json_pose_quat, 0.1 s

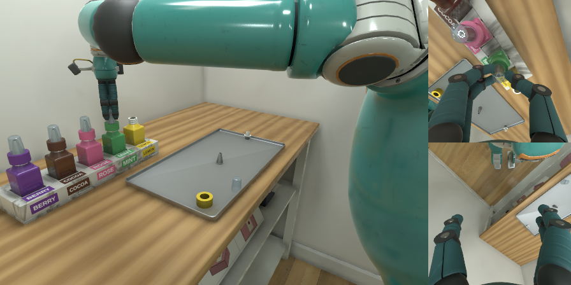R 293 -84 1161, 0 0 -100, 0 100 0, 126, tips 0 -75 146, 12 74 147, -12 74 147. L 498 571 956, 0 0 -100, 100 3 0, 15, tips 0 17 145, 12 -16 146, -12 -14 147. Base. Camera -246 528 1170, 87 -30 -39, -31 -95 3
{"right": {"position": [0.293, -0.084, 1.161], "rotation": [0.001, -0.001, -1.000, -0.001], "gripper": 0.126, "thumb": [0.000, -0.075, 0.146], "index": [0.012, 0.074, 0.147], "middle": [-0.012, 0.074, 0.147]}, "left": {"position": [0.498, 0.571, 0.956], "rotation": [0.000, -0.695, -0.719, -0.003], "gripper": 0.015, "thumb": [0.000, 0.017, 0.145], "index": [0.012, -0.016, 0.146], "middle": [-0.012, -0.014, 0.147]}, "base": [0.000, 0.000, 0.000]}

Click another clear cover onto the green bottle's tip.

{"left": {"position": [0.498, 0.571, 0.964], "gripper": 0.020, "thumb": [0.000, 0.020, 0.145], "index": [0.012, -0.020, 0.146], "middle": [-0.012, -0.018, 0.147]}}
